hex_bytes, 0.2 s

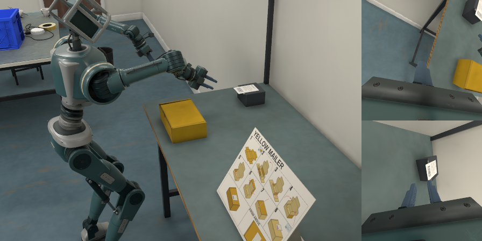R 123 960 1994, 81 54 25, 51 -84 18, 28. L -188 918 2199, 50 87 -4, 36 -25 -90, 0. Base. Camera 1090, -2 51 86, 100 4 0

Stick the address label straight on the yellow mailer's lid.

7A18E49BA65E7DB84DBDD800800800800800800FFE800800800
